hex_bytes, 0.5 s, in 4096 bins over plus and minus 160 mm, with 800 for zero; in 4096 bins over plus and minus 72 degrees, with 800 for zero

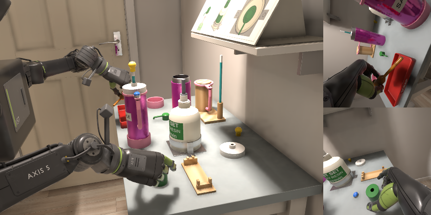R -36 387 611, 17 67 72, 97 0 -23, 51, tips 15 1 125, 15 92 126, 6 44 74, -10 40 66, -21 39 60. L -176 330 1084, 3 84 55, -99 -5 13, 9, tips 17 -29 124, 18 -62 125, 6 -45 62, -10 -43 56, -22 -41 51. Base. Camera 446, -2 34 94, 100 5 0

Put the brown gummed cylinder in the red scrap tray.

7FF80480380080080077C800800800800800800800800800800800800800800800753821A1C6AB7CF5C5FFF800800800800800800800800800800800800800800800800800800
